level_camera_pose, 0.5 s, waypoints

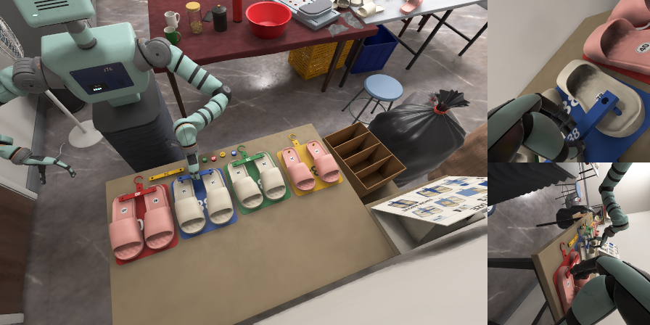R -711 789 388, 18 84 -51, 94 0 33, 81, tips 12 -13 102, 18 92 103, 4 92 104. L -202 855 437, 0 100 0, -31 0 95, 13, tips 13 -25 104, 18 -51 105, 4 -51 105. Base. Camera 1715, 0 86 50, 100 0 0
R322697347518584449594500533081t500500500i500500500m500500500 L450714359500600500469500595013t500500500i500500500m500500500 B500500500

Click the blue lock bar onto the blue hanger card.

Ri500499500 L449715360503600501468500595000t501488496i500507498m500505498
